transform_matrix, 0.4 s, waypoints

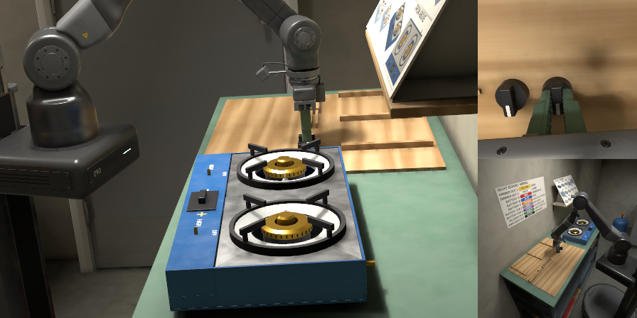R 542 213 855, 0 0 -100, -30 96 0, 12. Base. Camera 1037 -1394 1416, -36 87 -34, 93 35 -8
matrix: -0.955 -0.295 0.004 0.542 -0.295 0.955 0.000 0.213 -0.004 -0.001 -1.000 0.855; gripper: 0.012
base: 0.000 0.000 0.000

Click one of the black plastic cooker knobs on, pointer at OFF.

matrix: -0.956 -0.295 0.004 0.542 -0.295 0.956 0.000 0.213 -0.003 -0.001 -1.000 0.861; gripper: 0.000
